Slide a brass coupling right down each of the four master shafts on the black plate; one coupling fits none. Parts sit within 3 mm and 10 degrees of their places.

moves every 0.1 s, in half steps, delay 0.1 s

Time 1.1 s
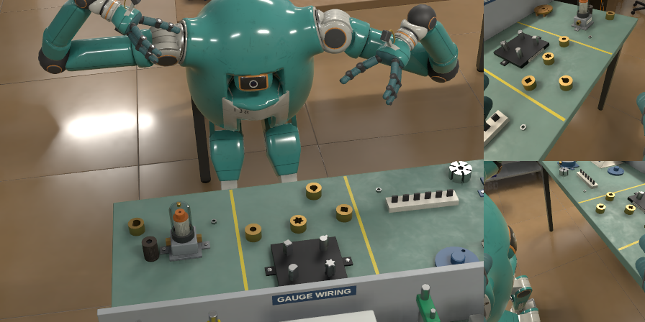C539 R434766709583549474473496404126t500425646i512574647m488574647e347797748 L562783672435546439436511576126t500575645i512426647m488426647e625816744

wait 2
L500500494500500502500
L500498484502500504500e496502486
L500498476504500506500e494504476
L498498466504500508500e492506470
L497498456504500508500e489504462
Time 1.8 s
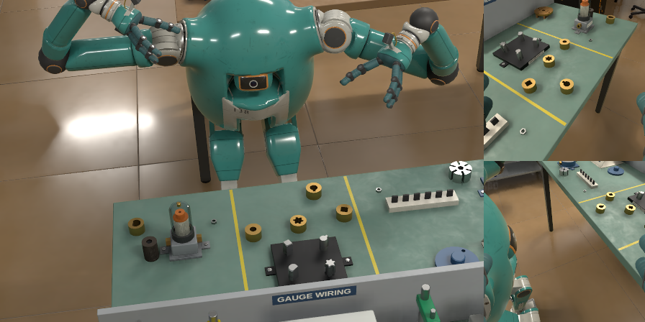C539 R434766709583549474473496404126t500425646i512574647m488574647e347797748 L562783668434545440436507576126t500575645i512426647m488426647e624817742

L493498448506500508500e485502452
L489500440508500510500e483502446
L483502432508500510500e479498440
L475502428510502508500e475492434
L467504424510502504500e471486430
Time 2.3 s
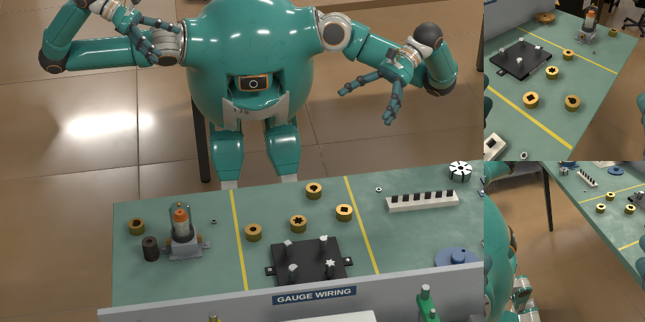C539 R434766709583549474473496404126t500425646i512574647m488574647e347797748 L559783651429543444436496577126t500575645i512426647m488426647e620817728

L461506419512500502500e469480430
L453506421512500500500e465474429
L447506423510500496500e463470431
L445506425510500492500e461462433
L445506429510498490500e459454435
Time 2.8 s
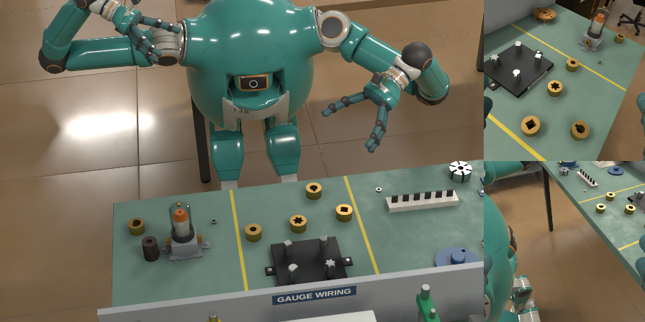C539 R434766709583549474473496404126t500425646i512574647m488574647e347797748 L547785630429549450437487577126t500575645i512426647m488426647e610811708

L445504435508498486500e459452443
L449502441506496484500e459450449
L455500447504496484500e461448455
L463500453502494484500e465452463
L471498460500494482500e466454470
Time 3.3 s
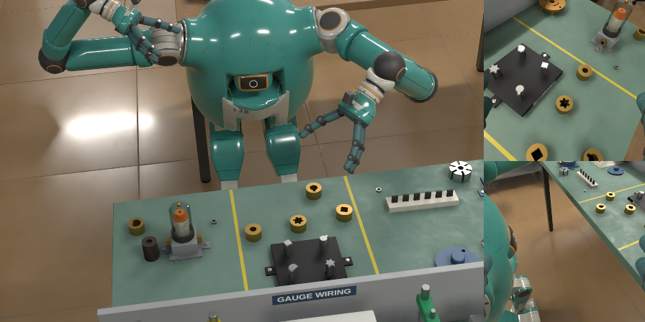C539 R434766709583549474473496404126t500425646i512574647m488574647e347797748 L534786613437562453434490574126t500575645i512426647m488426647e599797693

L476494466500494484500e470454476
L480494472500494486500e474462482
L486494478500496488500e480468488
L492496486498496492500
L496496492498496494500
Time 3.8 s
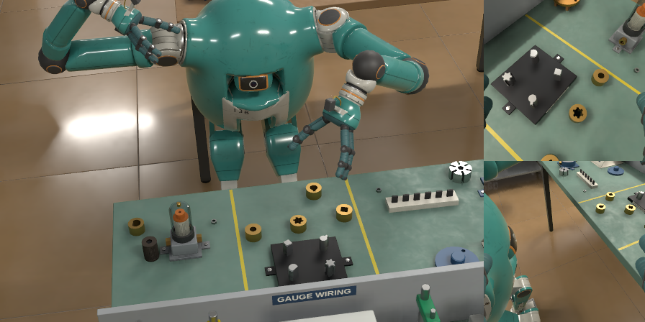C539 R434766709583549474473496404126t500425646i512574647m488574647e347797748 L528785605449570450430499571126t500575645i512426647m488426647e591786686

L498498496
hold
hold
L500500500
Lt500499500i500501500m500501500
L500506510502502498500t500491500i500509500m500509500
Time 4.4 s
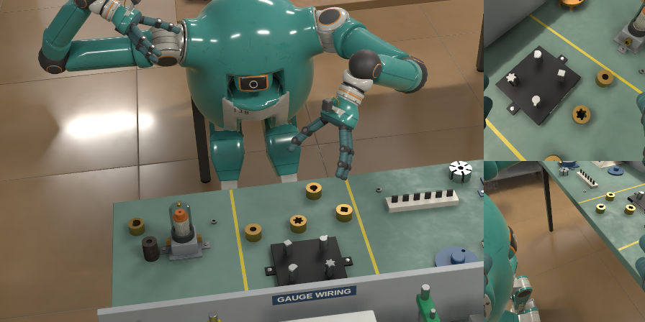C539 R434766709583549474473496404126t500425646i512574647m488574647e347797748 L528785604451571449429500570126t500575645i512426647m488426647e590785686

L500518524506506496500t500488500i500512500m500512500
L501530538508510492500t500489500i500511500m500511500
L503538548510512488500t500491500i500511500m500511500
L501544558512514486500t500493500i500511500m500511500
L501550564514516484500t500494500i500511500m500511500
